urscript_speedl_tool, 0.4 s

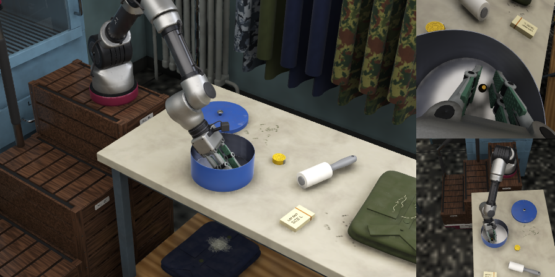R 67 1154 1532, 58 78 -24, -39 0 -92, 27. Camera 1194, 0 56 83, 100 0 0

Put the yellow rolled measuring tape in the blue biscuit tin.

speedl(in_tool([0.070, -0.005, -0.086, 0.00, 0.00, 0.00]), a=5)
rq_move(105)
